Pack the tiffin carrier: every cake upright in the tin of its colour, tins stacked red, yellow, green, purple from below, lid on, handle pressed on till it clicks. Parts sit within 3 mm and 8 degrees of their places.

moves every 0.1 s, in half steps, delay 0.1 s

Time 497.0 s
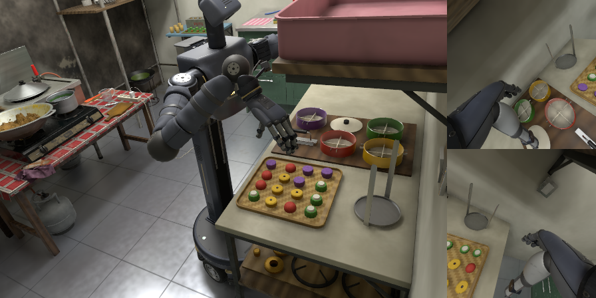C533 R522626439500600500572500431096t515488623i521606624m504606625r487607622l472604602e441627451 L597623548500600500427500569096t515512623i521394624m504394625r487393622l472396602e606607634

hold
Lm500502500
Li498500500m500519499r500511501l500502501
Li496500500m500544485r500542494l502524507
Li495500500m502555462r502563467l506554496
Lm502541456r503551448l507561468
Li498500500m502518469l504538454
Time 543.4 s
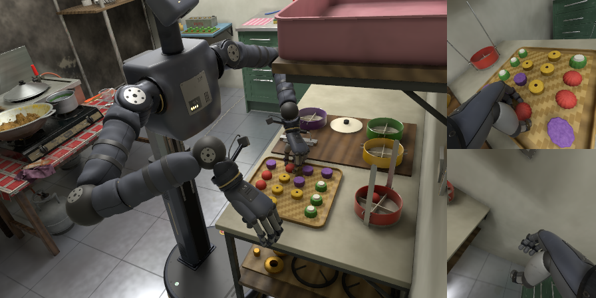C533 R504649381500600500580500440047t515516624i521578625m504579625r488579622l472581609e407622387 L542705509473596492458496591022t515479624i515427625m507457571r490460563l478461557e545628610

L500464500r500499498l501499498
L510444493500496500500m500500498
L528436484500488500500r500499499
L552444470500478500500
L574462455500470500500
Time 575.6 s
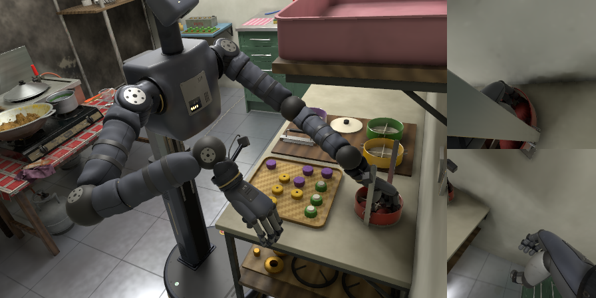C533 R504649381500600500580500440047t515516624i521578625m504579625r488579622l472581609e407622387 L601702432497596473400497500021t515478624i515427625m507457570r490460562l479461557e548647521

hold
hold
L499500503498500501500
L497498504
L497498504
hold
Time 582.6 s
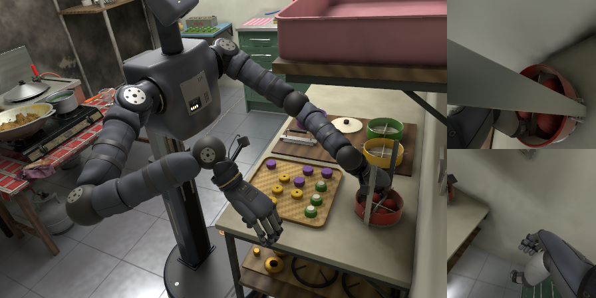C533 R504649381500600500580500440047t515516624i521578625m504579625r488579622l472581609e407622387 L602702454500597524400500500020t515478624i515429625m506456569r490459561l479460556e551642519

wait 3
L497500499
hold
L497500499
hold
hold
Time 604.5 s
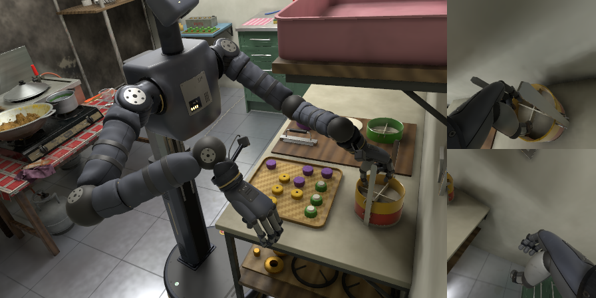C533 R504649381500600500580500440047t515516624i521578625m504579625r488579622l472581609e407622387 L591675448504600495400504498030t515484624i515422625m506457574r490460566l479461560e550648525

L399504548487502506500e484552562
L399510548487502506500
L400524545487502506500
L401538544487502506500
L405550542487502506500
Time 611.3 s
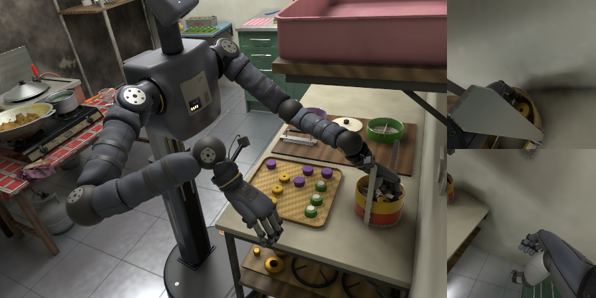C533 R504649381500600500580500440047t515516624i521578625m504579625r488579622l472581609e407622387 L601690433496596472400496500020t516478624i515429625m507457568r490459561l478460555e546650522

hold
Lt500498500i500502500
Lt499500500i500499500
Lt500502500i500498500
Lt500503500i500497500
hold
Lt500502500i500498500
Lt500502500i500498500
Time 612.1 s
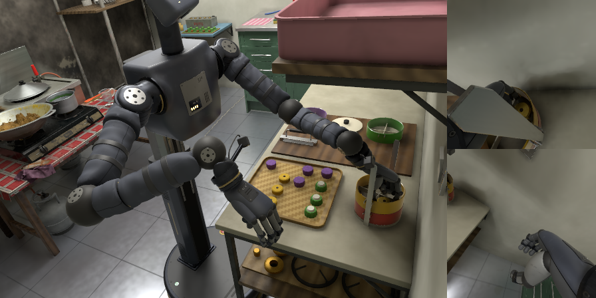C533 R504649381500600500580500440047t515516624i521578625m504579625r488579622l472581609e407622387 L601690433496596472400496500024t516481624i515427625m507457568r490459561l478460555e546650522

hold
L500488500t500502500i500498500
L500464500
L499436507m500500501r500500501l500500501e518484509
L495416521t499500500m500500504r500500502l500501502e523484520
L485414541502502499500m500500505r500500503l501501503e524494535
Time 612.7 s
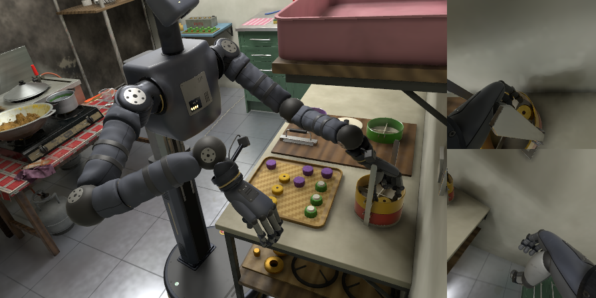C533 R504649381500600500580500440047t515516624i521578625m504579625r488579622l472581609e407622387 L601678435497596472400497500026t516482624i515425625m507457569r490459562l478460556e549648524

L470424562504506498500e521506552
L453454568507514496500m500500503r500500502e513516563
L437490558513524491500r500500502l500500502e503522561
L425518546517530489500e498524555
L421530539519532488500
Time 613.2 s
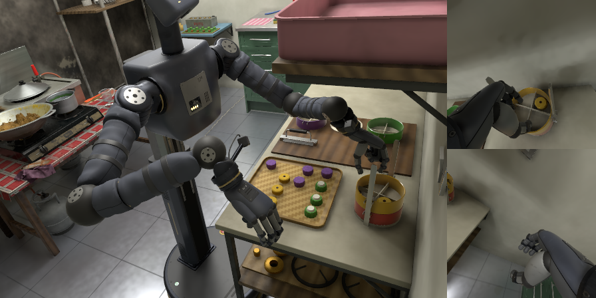C533 R504649381500600500580500440047t515516624i521578625m504579625r488579622l472581609e407622387 L587669450499598481401502516026t515482624i515425625m507457574r490459565l479461559e552652539

L423532534519532488500r500500501
L423534534520532490500
L423532534518532491500
L424532535517532489500
L423532534517532489500e496508533
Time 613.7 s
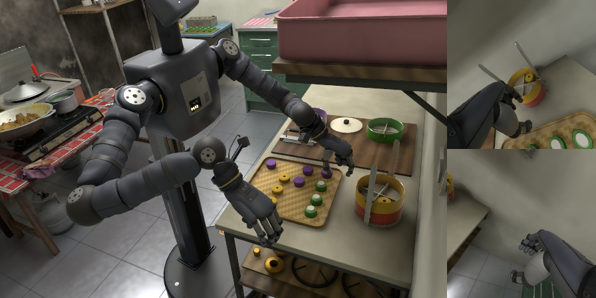C533 R504649381500600500580500440047t515516624i521578625m504579625r488579622l472581609e407622387 L568677459506600495410507542026t515482624i515425625m507457574r490459566l478461560e549657549

L423532534519530488500e496506529
L424532535519530488500e494508523
L424532535517532489500e491510522
L423532534517532489500e491508518
L423532534517530489500e491508513
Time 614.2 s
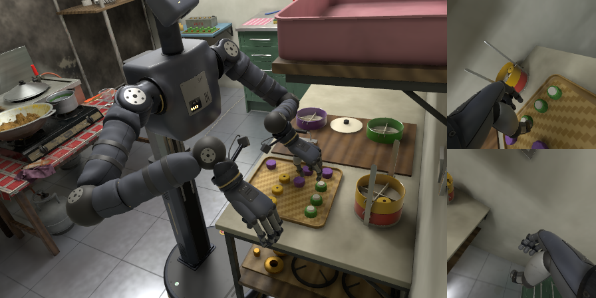C533 R504649381500600500580500440047t515516624i521578625m504579625r488579622l472581609e407622387 L548685469518598508427507568026t515482624i515425625m507457574r490459566l478461560e548659556

L422532536519530488500
L424532535519532488500
L432528529515528490500
L447522524513522494500
L466514517507514496500
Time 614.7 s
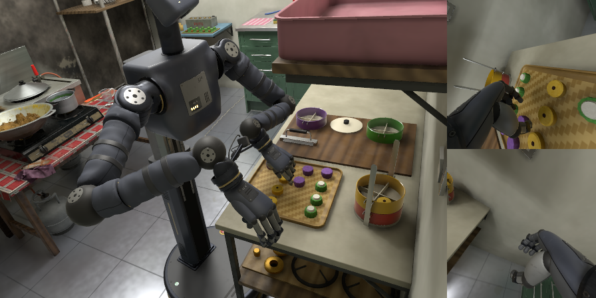C533 R504649381500600500580500440047t515516624i521578625m504579625r488579622l472581609e407622387 L529693478531594517448502586026t515482624i515425625m507457574r490459566l478461560e544662558

L486506507504506498500
hold
hold
hold
L501520497t500503500i500497500
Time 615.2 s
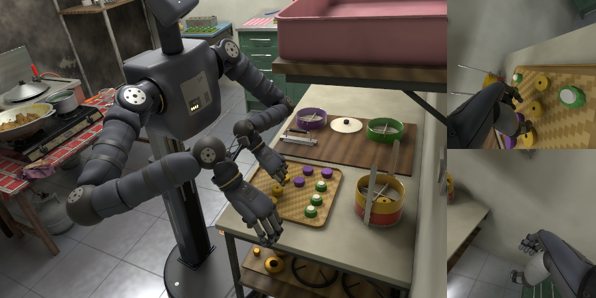C533 R504649381500600500580500440047t515516624i521578625m504579625r488579622l472581609e407622387 L526694479533593518452500588026t515482624i515425625m507457574r490459566l478461560e544663558

L500538496501498502500
L499544498t500502500e494504505
L500538500e498500505
L503524501
hold
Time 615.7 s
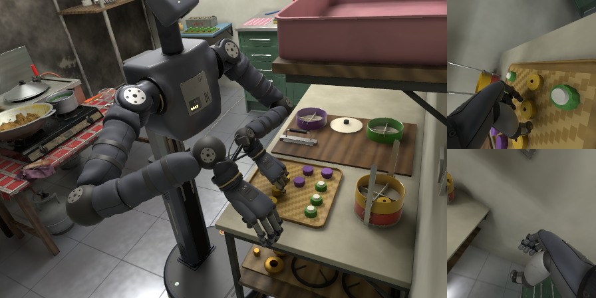C533 R504649381500600500580500440047t515516624i521578625m504579625r488579622l472581609e407622387 L526704479532593519451499587030t515485624i515422625m507457574r490459566l478461560e542664559

hold
hold
Lt500494500i500505500
hold
hold
Lt500496500i500504500
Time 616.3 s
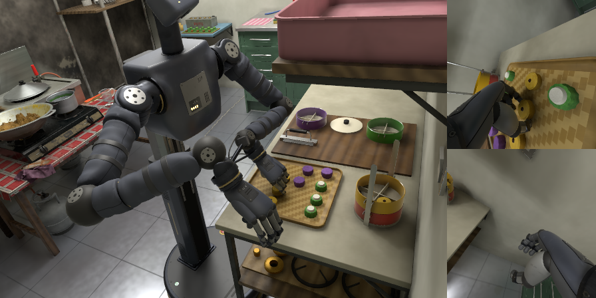C533 R504649381500600500580500440047t515516624i521578625m504579625r488579622l472581609e407622387 L526704479532593519451499587022t515479625i515427625m507457574r490459566l478461560e542664559

Lt500501500
Lt500498499i500501500
Lt500496499i500502500m500500498r500500498l501500498
Lt500494499i500503500m500500497r500500497
Lm500500497l501500497
Lm500500497r500500497
L500486500i501504499m500500497l500500498
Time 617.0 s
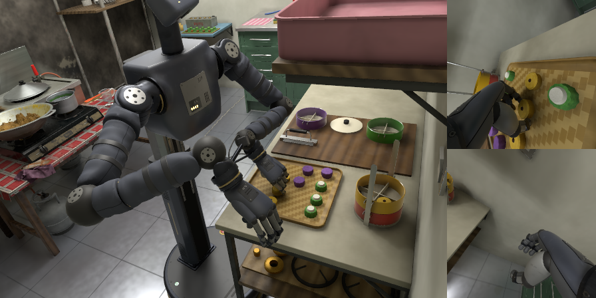C533 R504649381500600500580500440047t515516624i521578625m504579625r488579622l472581609e407622387 L526704479532593519451499587021t515478624i515427625m507457571r490460563l479461557e542664559

L500464500r500499498l500499498
L510442497500504500500
L529432490500510500500
L555436484500518500500
L582450477500528500500
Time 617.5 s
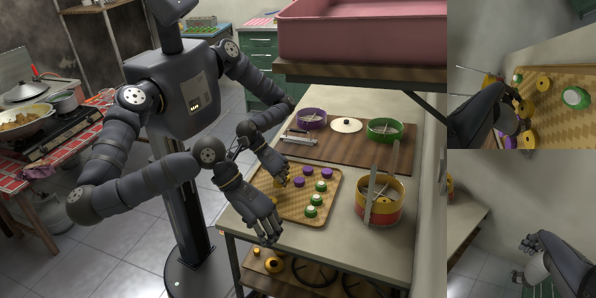C533 R504649381500600500580500440047t515516624i521578625m504579625r488579622l472581609e407622387 L532690477533593516458499591020t515478624i516428625m507457569r490459561l479460555e548658559

L599462474500534500500e559428538
L602466472500534500500e553426539
L604466471497534499500e542432535
L603468469497532499500
L603472465498528501500
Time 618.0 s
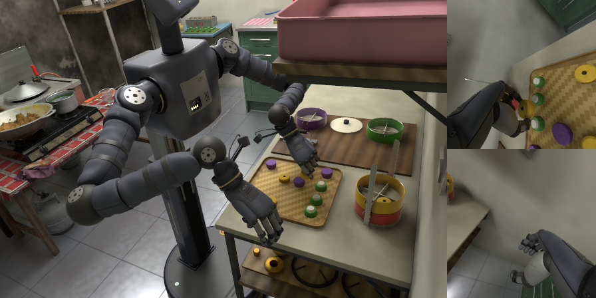C533 R504649381500600500580500440047t515516624i521578625m504579625r488579622l472581609e407622387 L557681470537593506485499599020t515478624i516428625m507457569r490459561l479460555e561640567

L603476460498522501500
L601484457498516501500
L600490453499510498500
L600494449t502496500i500503500
L599498447
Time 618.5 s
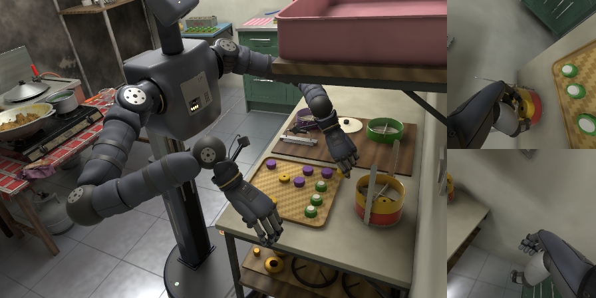C533 R504649381500600500580500440047t515516624i521578625m504579625r488579622l472581609e407622387 L584677458538593500501500600020t515477624i516428625m507457569r490459561l479460555e565633560

L596500446
L592500448
L580500454t499496499i500505499e500480433
L559502466
L535500480
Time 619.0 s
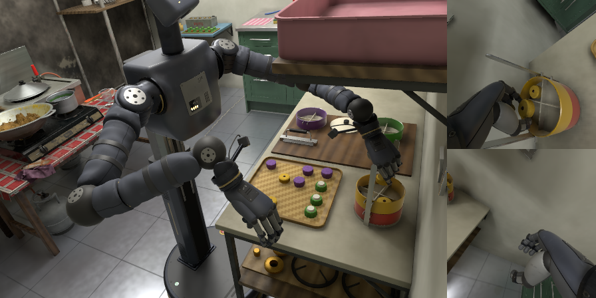C533 R504649381500600500580500440047t515516624i521578625m504579625r488579622l472581609e407622387 L609676445537593500501500600019t516477624i515428625m507457569r490459561l479460555e566629542

L513500494
hold
hold
hold
L499520503501500502500
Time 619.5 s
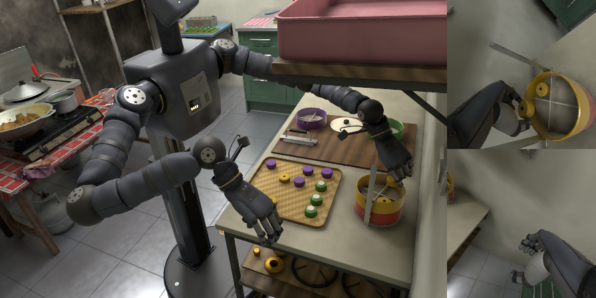C533 R504649381500600500580500440047t515516624i521578625m504579625r488579622l472581609e407622387 L612676443538593500501500600019t515477624i515429625m507457569r490459561l479460555e566628540

L499540503
L499552503
L500552500
L500542500
L500526500
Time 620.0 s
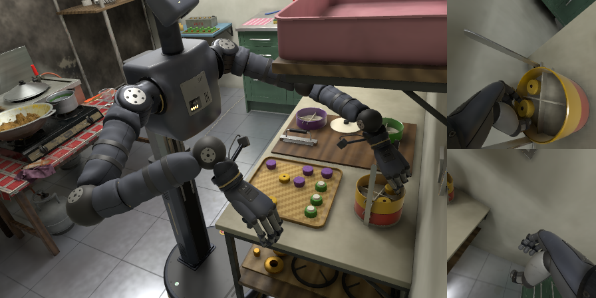C533 R504649381500600500580500440047t515516624i521578625m504579625r488579622l472581609e407622387 L612687443537593500501499600019t515477624i515429625m507457569r490459561l479460555e563633539

L498512501
hold
L500500500
hold
Lt500498500i501503500
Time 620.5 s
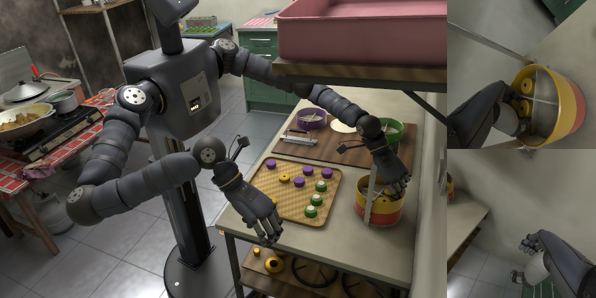C533 R504649381500600500580500440047t515516624i521578625m504579625r488579622l472581609e407622387 L612690444537593500501499600019t515477624i515429625m507457569r490459561l479460555e563634539

Lt500499500i500501500
Lt500501500i500499500
Lt500502500i500498500
Lt500503500i500497500
Li500497500
hold
Li500498500
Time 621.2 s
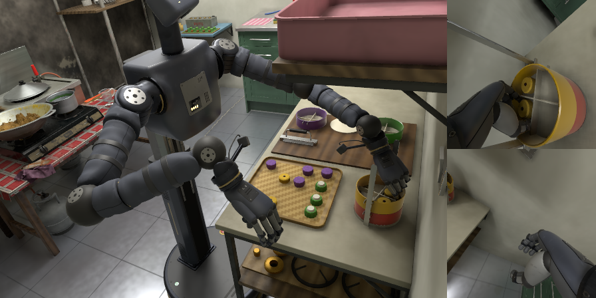C533 R504649381500600500580500440047t515516624i521578625m504579625r488579622l472581609e407622387 L612690443537593500501499600023t515480624i515426625m507457569r490459561l479460555e563634539

L500496500
L500476500
L498454501t500502500m500500501r500500501l500500501
L488434508m500500503r500500502l500500502
L471430519m500500504r500501503l500501503
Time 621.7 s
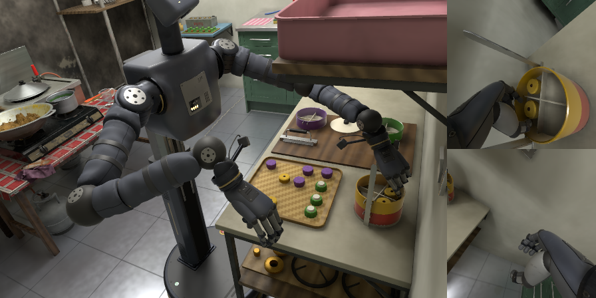C533 R504649381500600500580500440047t515516624i521578625m504579625r488579622l472581609e407622387 L611681444537593500501500600025t515481624i515424625m507457570r490459562l479460556e565631541

L443452533m500500504r500501503l500501503
L418484547r500500502e508500570
L408500552r500500502
L405502551
L402506542501494502500
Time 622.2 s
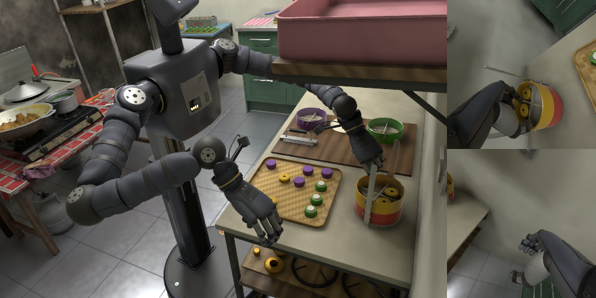C533 R504649381500600500580500440047t515516624i521578625m504579625r488579622l472581609e407622387 L590675455538593500501500600026t515482624i515424625m507457574r490460566l478461559e566631558

L400510532500486504500
L398518519499478507500l500500501
L398526510499474507500
L398530506499472507500
L398532506499470507500
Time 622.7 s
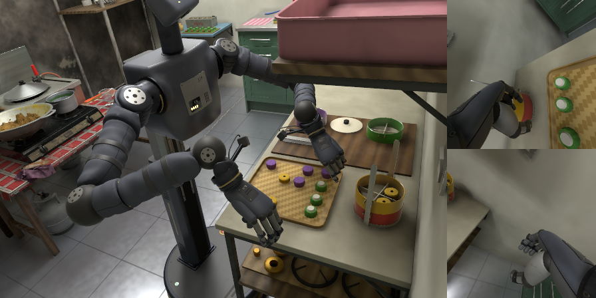C533 R504649381500600500580500440047t515516624i521578625m504579625r488579622l472581609e407622387 L560681461532595506478501598026t515482624i515424625m507457574r490460566l478461560e561641560

L399532508498470505500e470548461
L399532508498470505500
L401532507499470507500
L401532507499470507500
L402532506500472504500
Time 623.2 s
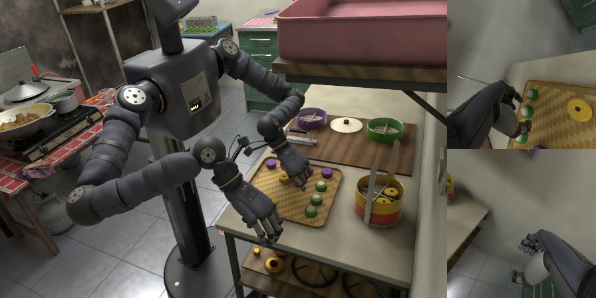C533 R504649381500600500580500440047t515516624i521578625m504579625r488579622l472581609e407622387 L535689462525596511454501589026t515482624i515424625m507457574r490460566l478461560e550656549

L407530506500474504500
L428522504500480504500e454534465
L453514503499486503500e471520477
L477508503501492502500
hold
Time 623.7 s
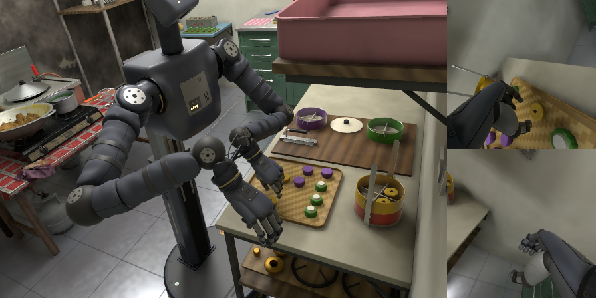C533 R504649381500600500580500440047t515516624i521578625m504579625r488579622l472581609e407622387 L518694463520597514440500580026t515482624i515424625m507457574r490460566l478461560e540664541

hold
hold
L500520500t500503500i500497500
L501540502
L501546502
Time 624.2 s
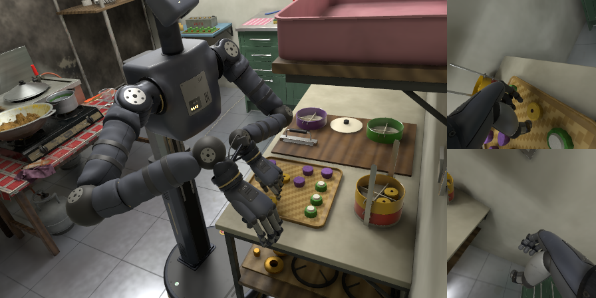C533 R504649381500600500580500440047t515516624i521578625m504579625r488579622l472581609e407622387 L518700464519597515440499580029t515484624i515422625m507457574r490460566l478461560e539665543

L501540502
L501524502
hold
L500500500
hold
Lt500495500i500504500
Lt500494500i500505500
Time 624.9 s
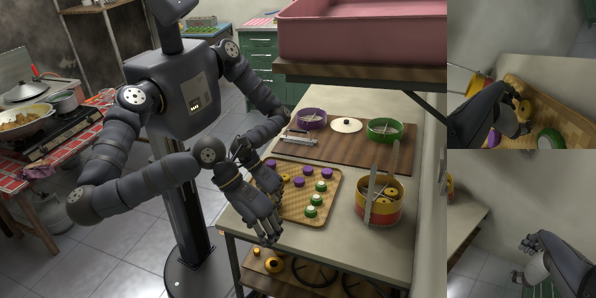C533 R504649381500600500580500440047t515516624i521578625m504579625r488579622l472581609e407622387 L519704464519597515440500580029t515484624i515422625m507457574r490460566l478461560e538666544

hold
Lt500496500i500504500
Lt500496500i500504500
Lt500499500i500501500
Lt501497499i501503499m500500499r500500498l501500498
Lm500500497r500500497
L500496500t500496499i500505499l501500497
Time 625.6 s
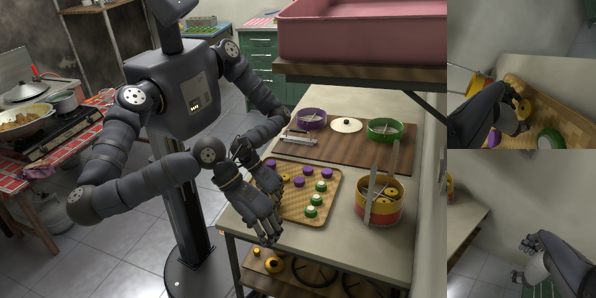C533 R504649381500600500580500440047t515516624i521578625m504579625r488579622l472581609e407622387 L519704464519597515440500580021t515478624i515427625m507457572r490460564l479461558e538666544

L500476500i500504500m500500497r500500497
L502454499m500500498l500500498
L516436497500494500500t500496500m500499498r500499498l500499498e516482479
L537430493500486500500e521478474
L567440487500476500500e522478476
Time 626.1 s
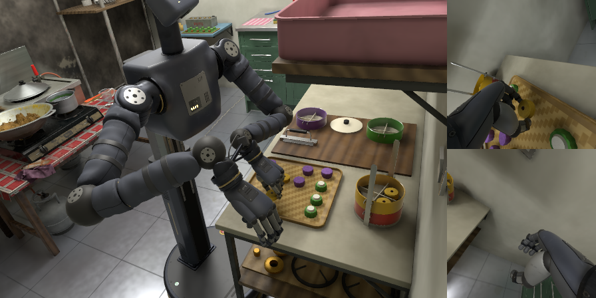C533 R504649381500600500580500440047t515516624i521578625m504579625r488579622l472581609e407622387 L522691463519597515436500577021t515478624i515428625m507456569r490459561l479460555e541663541

L590454483500468500500e519478480
L599460480500462500500e518476478
L601462479500462500500e519474475
L602462481500462500500e520472472
L602460481499462498500
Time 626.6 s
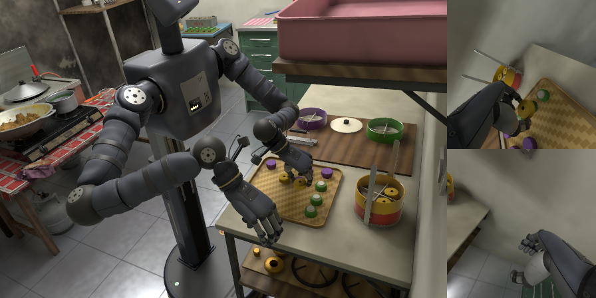C533 R504649381500600500580500440047t515516624i521578625m504579625r488579622l472581609e407622387 L548680458512597521415499552020t515477624i515428625m507456569r490459561l479460555e546657534

L600460482499464498500
L600462482500464500500
L602462481502462499500
L602464481501462497500
L604476484499466498500
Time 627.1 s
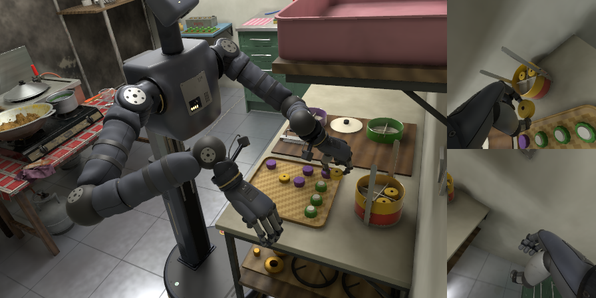C533 R504649381500600500580500440047t515516624i521578625m504579625r488579622l472581609e407622387 L575670453504597524402499519020t515477624i515428625m507456569r490459561l479460555e550647524

L605492491499470498500t500496499i501504499e516456474
L599516502499478498500
L589534508499486498500
L565540510499494498500
L540530509
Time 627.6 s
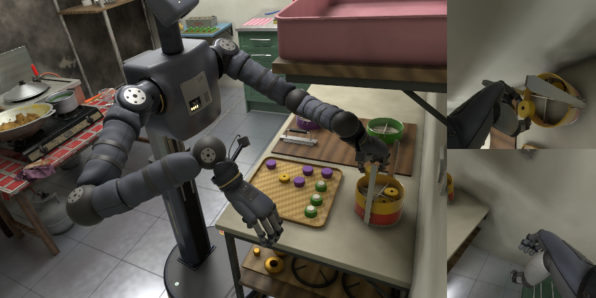C533 R504649381500600500580500440047t515516624i521578625m504579625r488579622l472581609e407622387 L599674454499597525400499501020t515477624i516428625m507456569r490459561l479460555e553639519

L518518505
L505506502499500498500
hold
hold
L496520502
L495540503
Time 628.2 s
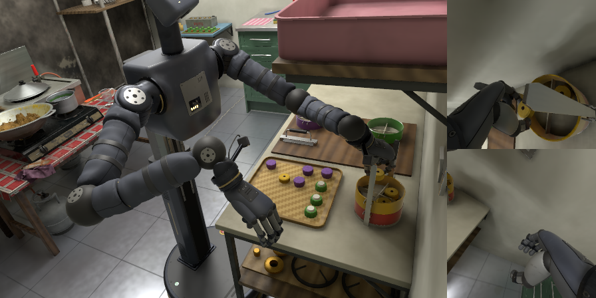C533 R504649381500600500580500440047t515516624i521578625m504579625r488579622l472581609e407622387 L602677454500597524400500501019t515477624i516429625m507456569r490459561l479460555e552640520

L495550503
L498550501
L500540500
L500528500
L500512500
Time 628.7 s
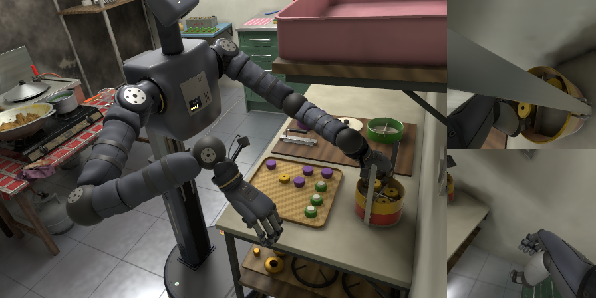C533 R504649381500600500580500440047t515516624i521578625m504579625r488579622l472581609e407622387 L601689455500597524400500501019t515477624i516429625m507456569r490459561l479460555e550645520

hold
hold
hold
hold
L500500500t501498500i500502500
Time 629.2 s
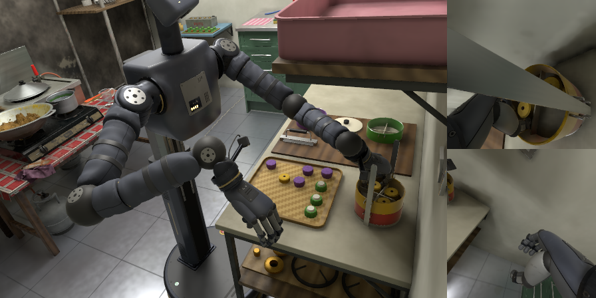C533 R504649381500600500580500440047t515516624i521578625m504579625r488579622l472581609e407622387 L601690455500597524400500501019t515477624i516429625m507456569r490459561l479460555e550645520

Lt500501500i500500501
Lt500502500i500498500
Lt500503500i500498500
Lt500502500
Lt500502500
Lt500502500i500499500m500500503r500500502l500500502
Lt500502500m500501504l500501503
